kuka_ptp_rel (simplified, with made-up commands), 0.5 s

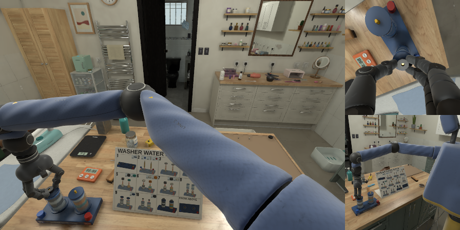R joints 92 -17 -96 69 -84 4 46, 683 384 160, 0 1 -100, -65 76 0, 18, tips 0 -23 176, 15 18 177, -15 18 178. Torso joints 796. Base. Camera 145 -22 776, 83 -22 -51, -25 -97 0

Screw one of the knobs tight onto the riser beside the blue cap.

PTP_REL {A1 -0.37, A2 -0.03, A3 -0.18, A4 -0.11, A5 0.14, A6 -0.20, A7 51.68}
GRIP(3.4)
SET_torso({t1 5.2})
